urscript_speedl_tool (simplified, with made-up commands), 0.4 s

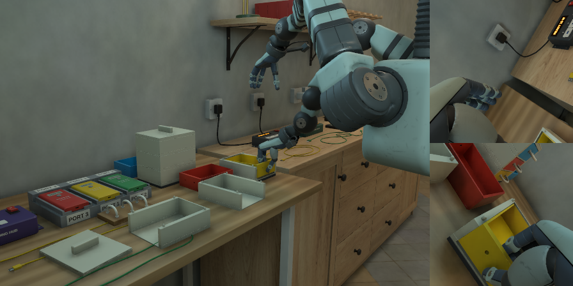R 158 360 1192, -12 99 9, -83 -15 53, 3, tips 13 29 104, 17 45 106, 3 44 105, -11 41 103. L 171 109 1291, 0 100 0, 56 0 -83, 81, tips 13 10 103, 18 -89 104, 3 -89 105, -11 -90 102. Base. Camera 399, 0 23 97, 100 0 0

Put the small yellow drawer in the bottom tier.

right: speedl(in_tool([0.001, 0.002, 0.017, 0.00, 0.00, 0.00]), a=5)
right: rq_move(255)
right: set_thumb([0.000, 0.000, 0.000])
right: set_index([0.000, 0.000, 0.000])
right: set_middle([0.000, 0.000, 0.000])
right: set_ring([0.000, 0.000, 0.000])
left: speedl(in_tool([0.001, 0.000, 0.000, 0.00, 0.00, 0.00]), a=5)
left: rq_move(0)
left: set_thumb([0.000, 0.000, 0.000])
left: set_index([0.000, 0.000, 0.000])
left: set_middle([0.000, 0.000, 0.000])
left: set_ring([0.000, 0.000, 0.000])
set_base([0.000, 0.000, 0.000])
